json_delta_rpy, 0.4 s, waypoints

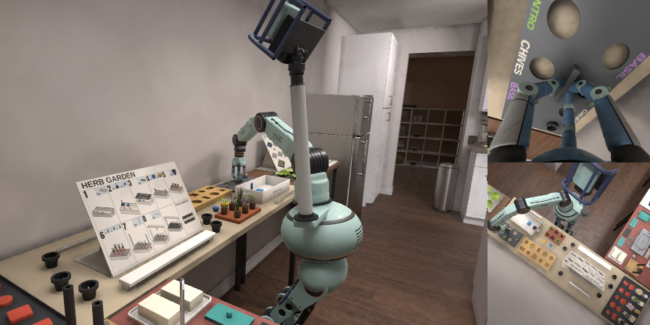R 545 -350 32, 0 0 -100, 100 2 0, 5, tips 0 -16 146, 4 5 146, -8 5 144. Base. Camera -456 1254 517, 51 -84 -19, -85 -52 3

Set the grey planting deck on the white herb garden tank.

{"arm": {"position": {"x": -1.5, "y": 0.2, "z": 31.7}, "grip": 0.17, "thumb": {"thumb_x": 0.0, "thumb_y": 26.0, "thumb_z": -16.0}, "index": {"index_x": -28.0, "index_y": -18.9, "index_z": -26.9}, "middle": {"middle_x": 26.3, "middle_y": -15.7, "middle_z": -22.5}}}
